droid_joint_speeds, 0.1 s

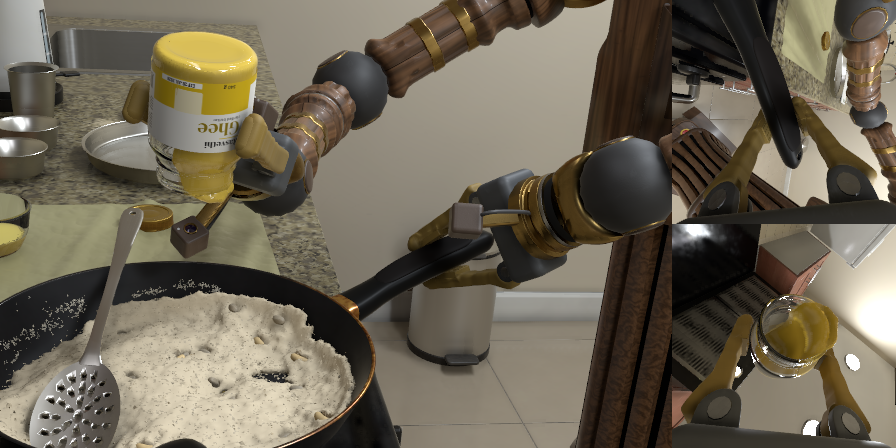R joints 47 38 128 77 65 -29 -19, 692 -232 241, 82 34 47, -31 94 -13, 73. L joints 96 6 58 81 -7 -22 5, 457 -159 88, -10 -82 -57, -4 -57 82, 18. Torso joints 481. Camera 1146 225 415, -76 -55 -36, -61 79 7

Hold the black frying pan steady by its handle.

[0.01, -0.07, 0.01, -0.06, -0.04, -0.04, -0.11, 0.36, 0.00, 0.00, 0.00, 0.00, 0.00, 0.00, 0.00, 1.00, 0.000]
